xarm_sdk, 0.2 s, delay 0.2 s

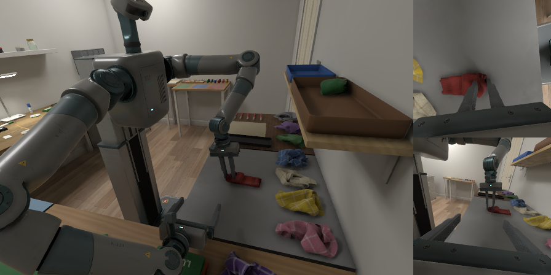R 401 -303 854, 0 97 -24, 100 0 -1, 125. L 458 -29 781, 17 -1 -98, -98 7 -17, 27. Camera 591 -769 1377, -27 85 -46, 96 28 -5
right.set_servo_cartesian([400.8, -303.2, 854.3, -178.7, -76.3, 88.7])
right.set_gripper_position(833)
left.set_servo_cartesian([458.4, -29.4, 780.7, -170.0, -0.2, -93.8])
left.set_gripper_position(177)

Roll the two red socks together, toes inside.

right.set_servo_cartesian([401.0, -303.1, 853.9, -178.7, -76.3, 88.7])
left.set_servo_cartesian([465.4, -29.3, 779.2, -169.1, 0.0, -93.8])
left.set_gripper_position(129)
